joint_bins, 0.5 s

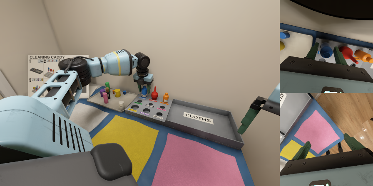R joints 149 7 -92 77 -64 97 -109, 498 19 203, 0 0 -100, 0 -100 0, 110. L joints -32 112 65 77 92 -80 38, 568 561 71, 20 10 -97, 49 -87 1, 50. Torso joints 331. Base. Head 55 30. Camera 190 74 406, 50 71 -50, 82 -57 0

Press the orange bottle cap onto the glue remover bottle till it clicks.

128 128 128 128 128 128 128 255 136 129 129 125 130 119 126 120 128 128 128 128 128 128
